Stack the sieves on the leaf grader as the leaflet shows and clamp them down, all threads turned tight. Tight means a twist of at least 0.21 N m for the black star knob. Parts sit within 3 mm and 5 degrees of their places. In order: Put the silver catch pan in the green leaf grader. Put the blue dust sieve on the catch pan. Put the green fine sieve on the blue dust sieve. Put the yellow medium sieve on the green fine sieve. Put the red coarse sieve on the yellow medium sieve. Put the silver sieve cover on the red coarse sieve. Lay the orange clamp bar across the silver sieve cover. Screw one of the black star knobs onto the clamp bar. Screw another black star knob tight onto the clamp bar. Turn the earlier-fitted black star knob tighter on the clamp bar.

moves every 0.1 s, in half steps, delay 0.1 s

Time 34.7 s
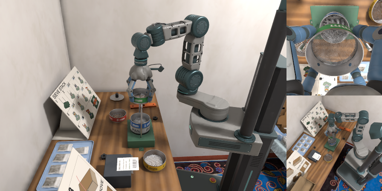C528 R493619471500600500433500425097t500443657i558500657m500559657r442500657e558540499

R502608499
R502586499
R499560498
R500534500
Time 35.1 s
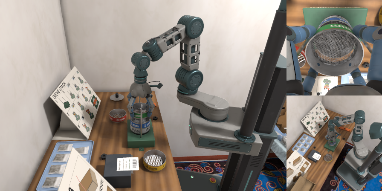C528 R493640471501600500433501426097t500443657i558500657m500559657r442500657e551540497

hold
R500504500
hold
hold
hold
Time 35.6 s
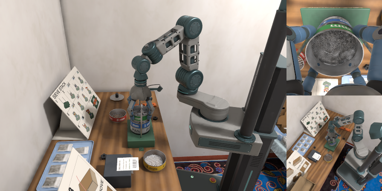C528 R493643471500600500433500426097t500443657i558500657m500559657r442500657e549540496

hold
R501504498
R501506496
R501508498
R500512500
R500514500
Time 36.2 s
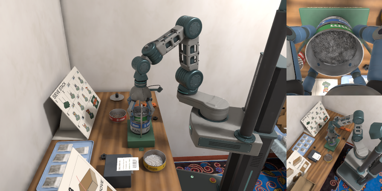C528 R493643470500600500433500426097t500443657i558500657m500559657r442500657e549540495

R500512500
R500512500
R500512500
hold
